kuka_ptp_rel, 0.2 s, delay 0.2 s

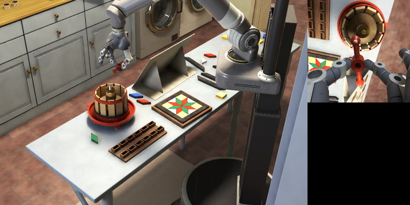R joints -35 39 -40 96 10 65 -7, 636 54 1079, 2 -2 -100, 91 -42 2, 24, tips 0 -27 175, 30 94 176, 0 21 178, -30 103 173. Torso joints 875. Base. Camera 155 1807 2147, 14 -80 -58, -98 -18 1

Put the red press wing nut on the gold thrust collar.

PTP_REL {A1 0.45, A2 3.28, A3 1.43, A4 -2.14, A5 1.74, A6 -1.47, A7 1.25}
GRIP(9.7)
